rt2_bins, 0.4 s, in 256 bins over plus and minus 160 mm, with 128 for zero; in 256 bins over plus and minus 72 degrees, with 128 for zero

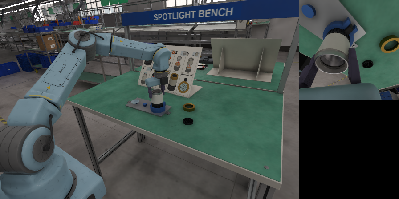R 645 -48 97, 0 0 -100, 85 -53 0, 57. Base. Camera 1 -463 457, 70 54 -46, 58 -81 -8

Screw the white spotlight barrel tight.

0 113 119 127 128 128 50 86 128 128 128
